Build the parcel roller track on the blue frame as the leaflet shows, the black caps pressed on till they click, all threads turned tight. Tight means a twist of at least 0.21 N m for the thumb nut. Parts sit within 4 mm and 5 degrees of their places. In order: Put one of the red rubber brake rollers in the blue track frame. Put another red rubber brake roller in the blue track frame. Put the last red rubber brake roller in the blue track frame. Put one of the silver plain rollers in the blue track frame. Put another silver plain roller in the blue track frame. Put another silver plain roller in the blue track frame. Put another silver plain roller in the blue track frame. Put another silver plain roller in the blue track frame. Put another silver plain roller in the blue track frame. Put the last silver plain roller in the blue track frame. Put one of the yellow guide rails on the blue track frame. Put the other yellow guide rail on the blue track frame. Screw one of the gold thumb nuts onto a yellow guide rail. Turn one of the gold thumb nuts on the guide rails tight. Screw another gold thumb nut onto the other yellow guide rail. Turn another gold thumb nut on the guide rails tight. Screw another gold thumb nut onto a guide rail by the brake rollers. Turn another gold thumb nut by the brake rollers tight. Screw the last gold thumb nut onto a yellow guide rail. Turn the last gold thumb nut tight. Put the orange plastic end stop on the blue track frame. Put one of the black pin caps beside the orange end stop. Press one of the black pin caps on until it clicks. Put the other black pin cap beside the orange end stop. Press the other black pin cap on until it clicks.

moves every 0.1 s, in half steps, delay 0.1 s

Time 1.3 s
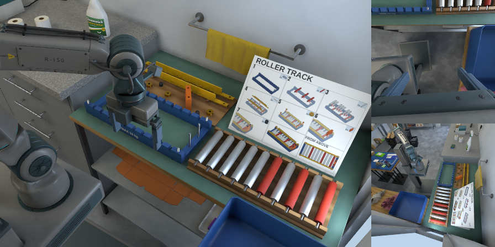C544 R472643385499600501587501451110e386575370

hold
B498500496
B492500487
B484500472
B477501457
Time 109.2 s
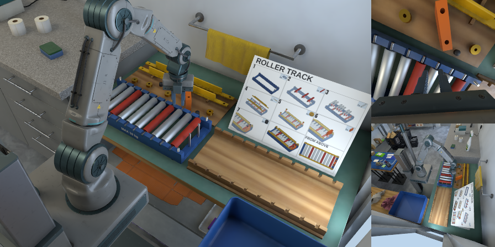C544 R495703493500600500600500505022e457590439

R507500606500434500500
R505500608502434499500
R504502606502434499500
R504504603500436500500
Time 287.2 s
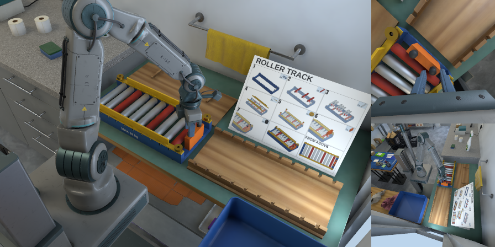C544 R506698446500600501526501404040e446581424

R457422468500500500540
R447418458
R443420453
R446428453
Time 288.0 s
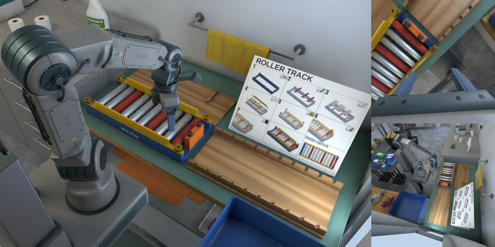C544 R488670430500600501527501404080e439576366

R496496498
hold
hold
hold
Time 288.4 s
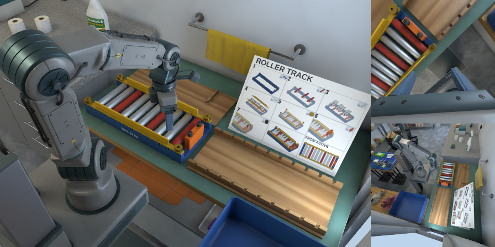C544 R487670430500600500527501404080e439576366

hold
hold
hold
hold
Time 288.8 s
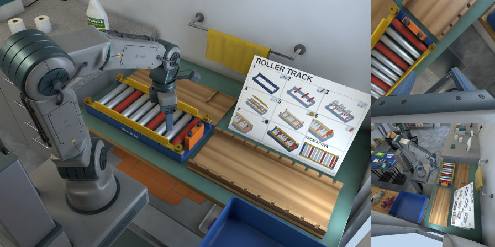C544 R487670430499600500527500404080e439576366

done
